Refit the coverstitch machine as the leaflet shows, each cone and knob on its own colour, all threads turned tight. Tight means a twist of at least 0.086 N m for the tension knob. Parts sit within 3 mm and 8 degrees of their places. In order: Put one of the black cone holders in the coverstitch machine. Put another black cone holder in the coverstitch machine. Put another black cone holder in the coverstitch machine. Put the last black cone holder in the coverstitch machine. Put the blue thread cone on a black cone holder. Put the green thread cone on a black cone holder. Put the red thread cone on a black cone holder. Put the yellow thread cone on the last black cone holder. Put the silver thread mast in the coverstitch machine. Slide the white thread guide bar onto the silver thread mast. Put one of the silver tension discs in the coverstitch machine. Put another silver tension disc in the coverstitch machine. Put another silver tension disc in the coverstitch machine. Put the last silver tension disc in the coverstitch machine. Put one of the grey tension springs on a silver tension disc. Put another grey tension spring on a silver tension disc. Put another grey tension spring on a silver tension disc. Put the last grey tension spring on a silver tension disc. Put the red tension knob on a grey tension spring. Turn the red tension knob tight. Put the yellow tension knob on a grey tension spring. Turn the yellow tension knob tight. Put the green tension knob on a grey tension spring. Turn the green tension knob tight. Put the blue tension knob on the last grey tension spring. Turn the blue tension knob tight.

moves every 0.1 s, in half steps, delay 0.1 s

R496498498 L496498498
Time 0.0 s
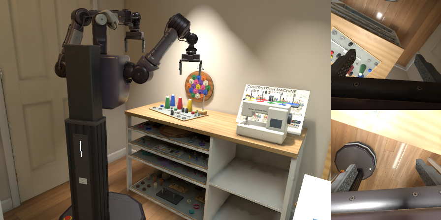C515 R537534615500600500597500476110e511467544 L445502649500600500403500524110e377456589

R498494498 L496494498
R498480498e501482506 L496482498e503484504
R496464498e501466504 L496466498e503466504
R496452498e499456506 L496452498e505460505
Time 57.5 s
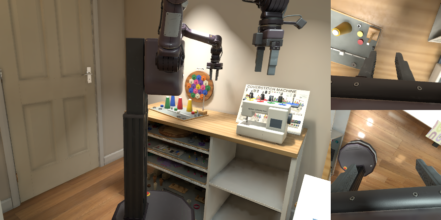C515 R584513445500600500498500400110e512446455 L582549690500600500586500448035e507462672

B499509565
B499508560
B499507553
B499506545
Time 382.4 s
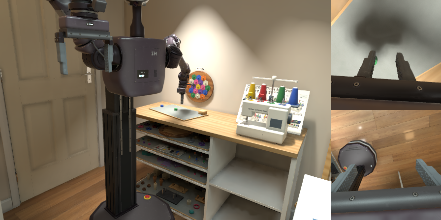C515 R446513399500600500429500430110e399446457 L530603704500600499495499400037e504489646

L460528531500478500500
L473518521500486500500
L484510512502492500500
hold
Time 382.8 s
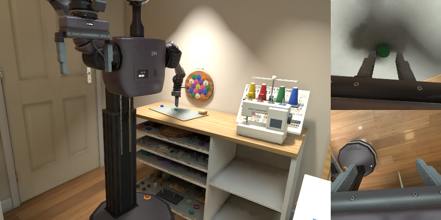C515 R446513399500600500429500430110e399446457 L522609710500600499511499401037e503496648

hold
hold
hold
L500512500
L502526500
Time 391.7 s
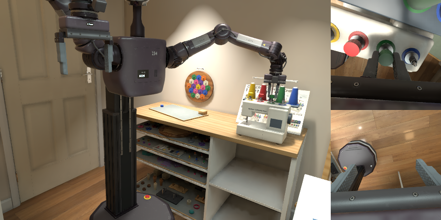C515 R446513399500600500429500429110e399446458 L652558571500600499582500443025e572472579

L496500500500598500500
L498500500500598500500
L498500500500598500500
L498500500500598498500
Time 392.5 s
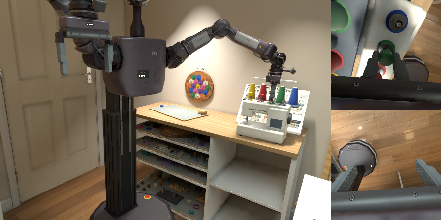C515 R446513399500600500429500429110e399446458 L652558571500600500446500416025e569466575

L498500500500598500500
L498500500500598500500
L498500500500598498500
L498500500500598498500
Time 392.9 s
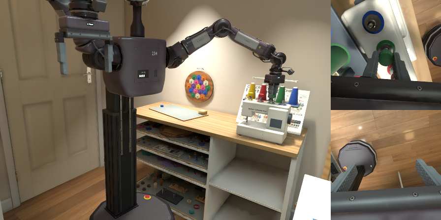C515 R447513399500600500429500430110e399446458 L652559571500600500403500476025e569466571

L498500500500598500500e503506494
L498500500500598500500
L498500498500598500500e502506498
L498500498500592500500
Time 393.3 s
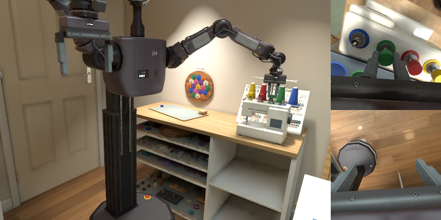C515 R446513399500600500429500429110e399446458 L652559571500600500413500550025e569466570

L498500498500556500500
L496500500500518500500e502502502
hold
hold
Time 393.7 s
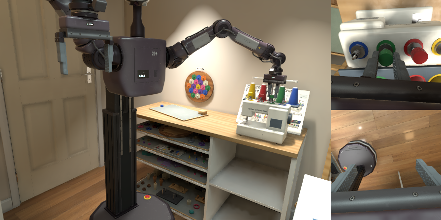C515 R447513399500600500429500430110e399446458 L652559571500600500429500570025e569466571

hold
L496500500500498500509
hold
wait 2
L498498500500492498500
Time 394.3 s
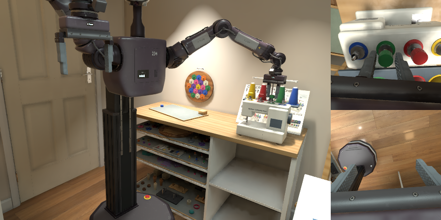C515 R446513399500600500429500430110e399446458 L652559571500600500428500569034e569466571

L500496500500454498500
L498496502500414500500
L498496502500396500500
L498498502500394500500
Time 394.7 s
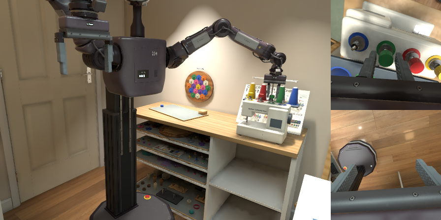C515 R446513399500600500429500430110e398446458 L652559571500600500403500522034e569466573

L496498500498396500500
L496496500498396500500
L498496502500394500500
L498496502500394500500
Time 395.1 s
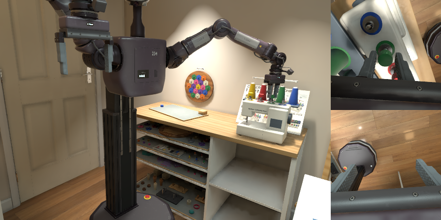C515 R446513399500600500429500430110e399446458 L652558571500600500423499436034e570467576

L498498500500396500500
L498498500500396500500
L496498501502396500500
L496498501502396500500
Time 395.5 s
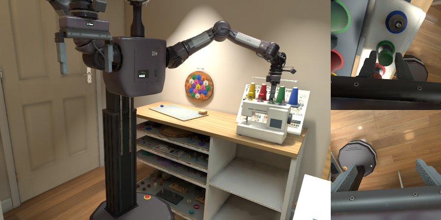C515 R447513399500600500429500430110e399446458 L652558571500600500493500400034e571470578

L498498500500396500500
L498498500500394500500e514530504
L498498502500394500500
L496498501500396500500
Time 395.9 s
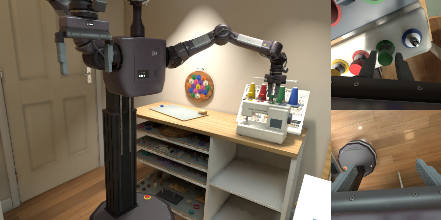C515 R447513399500600500429500430110e398446458 L652558570500600500561500420034e573475580

L496498501500396500500
L496498501500396500500
L496498501500396500500
L496498500500394500500e505510491
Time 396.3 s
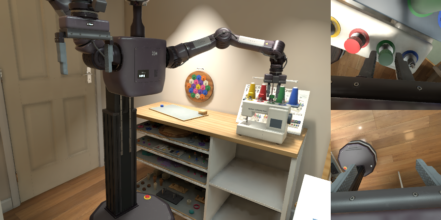C515 R446513399500600500429500429110e398446458 L652558571500600500599500489034e575479581

L496498500500394500500e501500490
L496498500500396500500e501502490
L496498501500396500500e503504490
L496498501500402500500e501500492
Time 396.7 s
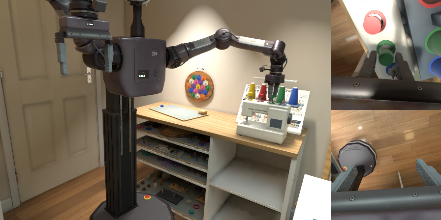C515 R446513399500600500429500430110e399446458 L652558571500600500577500564034e575479580

L498498502500438500500
hold
L496498500
hold
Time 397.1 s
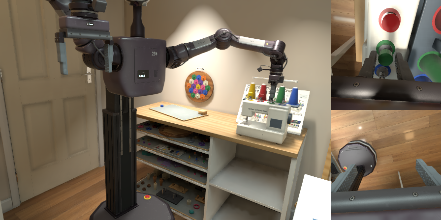C515 R447513399500600500429500429110e399446458 L652558571500600500556500583034e575479580

L496498501500500500497
hold
hold
L496498500
L496498500500500500497
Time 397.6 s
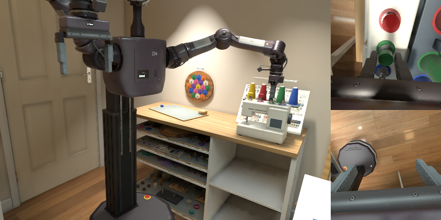C515 R447513399500600500429500430110e399446458 L652558571500600500556500583031e575479580

hold
L496498501500500500497
hold
L496498500500500498497
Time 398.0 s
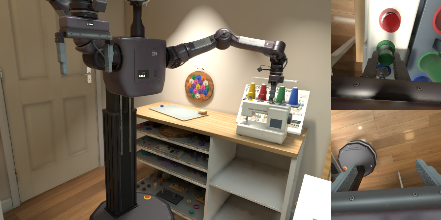C515 R447513399500600500429500429110e399446458 L652558571500600500556500583025e575479580

hold
L496498500500508500500
L496498500500546500500
L496498500500584500500
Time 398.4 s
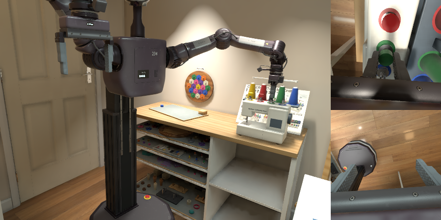C515 R447513399500600500429500429110e399446458 L652558571500600500562500578025e575478580

L496498500500602500500
L496498500500604500500
L496498500500604500500
L496498500500604500500
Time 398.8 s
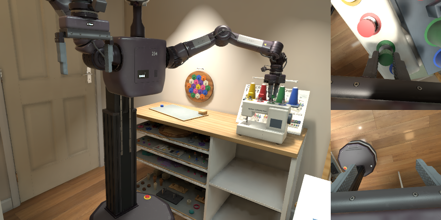C515 R447513399500600500429500429110e399446458 L652558571500600500599500513025e573473580

L496498500500604500500
L496498500500604500500
L496498500500606500500
L496498500500604500500
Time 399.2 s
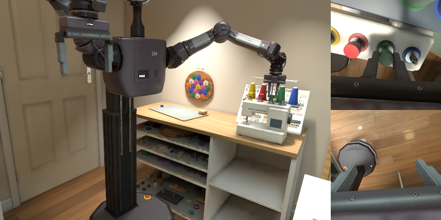C515 R447513399500600500429500429110e399446458 L652558571500600500571500429025e571469578

L496498500500604500500
L496498500500604500500
L496498500500604498500
L496498500500604498500
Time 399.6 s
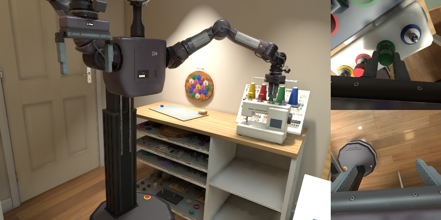C515 R447513399500600500429500430110e399446458 L652558571500600500508500400025e569467575

L496498500500604500500
L496498500500604500500
L496498500500604500500
L496498500500604500500
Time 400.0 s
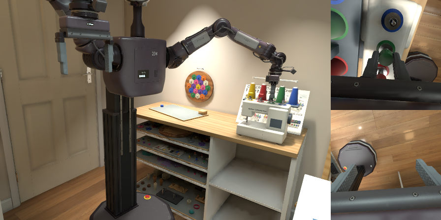C515 R447513399500600500429500430110e399446458 L652558571500600500434500425025e569466572

L496498500500604500500
L496498500500604500500e503506492
L496498500500604498500e502502500
L496498500500604498500e502502500
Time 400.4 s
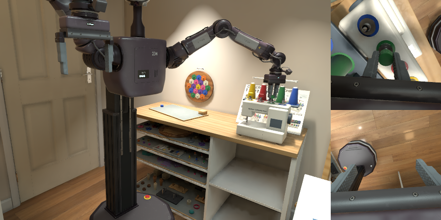C515 R447513399500600500429500430110e398446458 L652558571500600500400500496025e569466571

L496498500500604500500
L496498500500604500500e504506499
L496498500502604500500e502504500
L496498500500598500500
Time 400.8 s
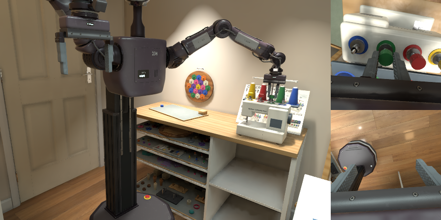C515 R447513399500600500429500429110e398446458 L652559571500600500435500576025e569466571

L496498500500560500500
L496498500500520500500
hold
hold
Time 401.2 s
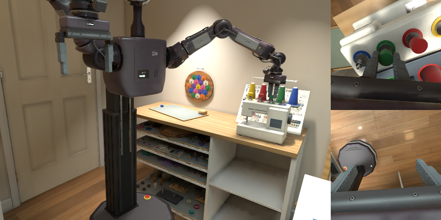C515 R447513399500600500429500429110e399446458 L652559571500600500459500591025e569467570

L496498500500498500509
hold
hold
hold
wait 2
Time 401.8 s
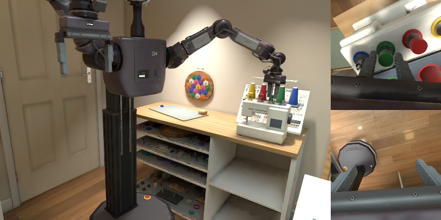C515 R446513399500600500429500430110e398446458 L652559571500600500458500591034e569467570

L498498502500474498500
L498498502500432500500
L498498500500404500500
L498498502500396500500
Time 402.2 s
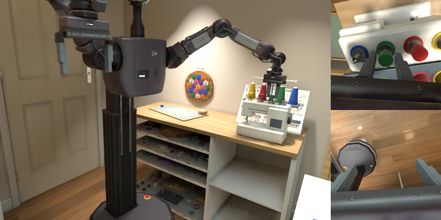C515 R446513399500600500429500430110e399446458 L652559571500600500423500564034e569466572

L496498501500396500500e503506521
L496498500500396500500
L498496500500396500500
L500496502500396498500
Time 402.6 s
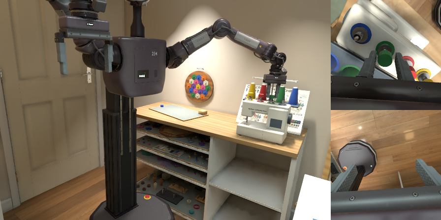C515 R446513399500600500429500429110e399446458 L652558570500600500401499489034e569467576

L498498502500396498500
L496498501500398500500
L496500501500398500500
L498498500500396500500
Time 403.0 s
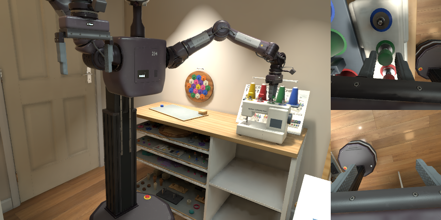C515 R446513399500600500429500430110e399446458 L652559570500600500447500415034e571469579

L498498500500396500500
L498498502500396500500
L498498502500396500500
L496498501500396500500
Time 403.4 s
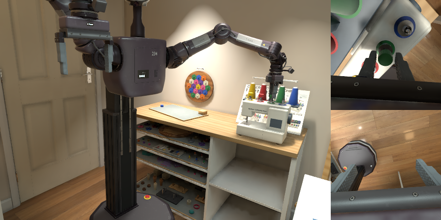C515 R447513399500600500429500429110e399446458 L652558571500600500515500401034e573473580

L496498500500396500500
L496498500500396500500
L498498502500396500500
L496498501500396500500
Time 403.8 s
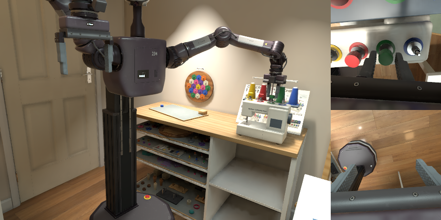C515 R447513399500600500429500430110e399446458 L652558570500600500582500443034e574478581

L496500501500396500500e507514493
L496498500500396500500e503506492
L496496500500396500500e501502492
L496498500500396500500e501502492
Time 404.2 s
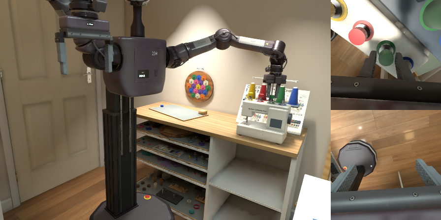C515 R447513399500600500429500429110e398446458 L652558571500600500598500520034e575479581

L496498500500396500500e501502492
L498498502500396500500e501504492
L498498502500420500500
L496498501500462500500
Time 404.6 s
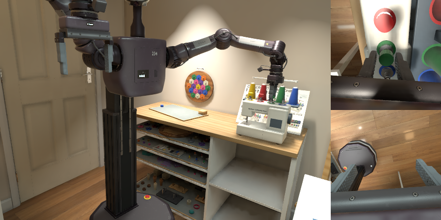C515 R447513399500600500429500429110e399446458 L652558570500600500558500582034e575479580

hold
hold
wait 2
L498498500500500500497
hold
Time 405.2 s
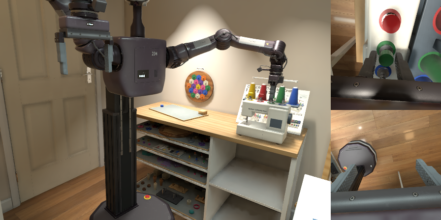C515 R446513399500600500429500430110e399446458 L652559571500600500557500582034e575480580

hold
hold
L496498501500500498497
hold
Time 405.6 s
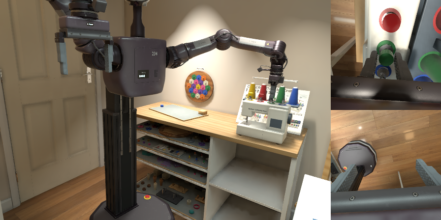C515 R447513399500600500429500430110e399446458 L652559570500600500557500582029e575480580

L496498501498500500497
hold
L496498500500500500497
hold
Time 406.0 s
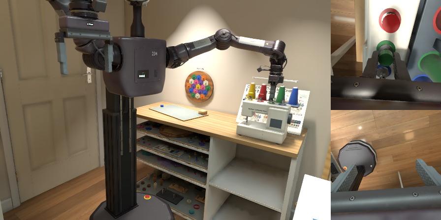C515 R447513399500600500429500429110e399446458 L652559571500600500557500582025e575480581

L496498500500526500500
L496498500500568500500
L496498500500596500500
L496498500500604500500
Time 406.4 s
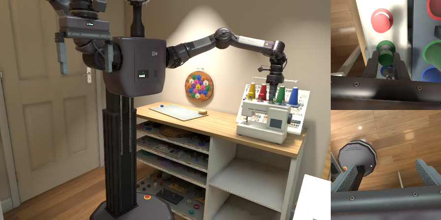C515 R447513399500600500429500429110e399446458 L652559571500600500587500550025e574477580

L496498500500604498500
L496498500500604498500
L496498500500604500500
L496498500502604500500
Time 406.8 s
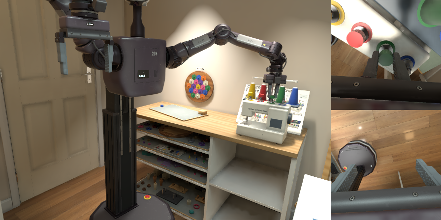C515 R447513399500600500429500429110e399446458 L652559571500600500593500463025e572472580

L496498500500604500500
L496498500500604500500
L498498500500604500500
L498498500500604500500
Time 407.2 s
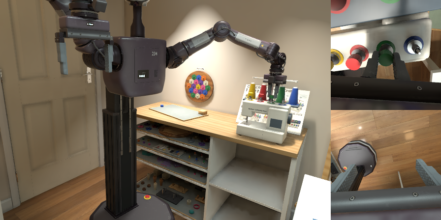C515 R446513399500600500429500430110e399446458 L652559571500600500537500407025e570469577

L498498500500606498500
L498498500500604498500
L498498500500604500500
L496498500500604500500
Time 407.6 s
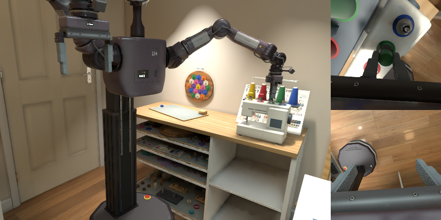C515 R446513399500600500429500430110e399446458 L652559571500600500468500405025e569467575

L496498498500604500500
L496498498500604500500
L496498498500604500500
L496498500500604500500
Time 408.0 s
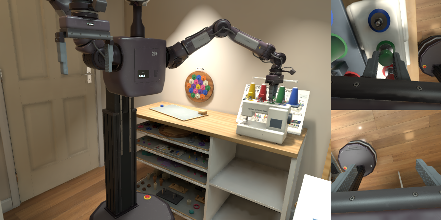C515 R447513399500600500429500429110e399446458 L652559571500600500406500467025e569466571

L496498500500604500500e503504494
L496498498500604500500
L496498498500604500500e502504500
L496498498500606500500
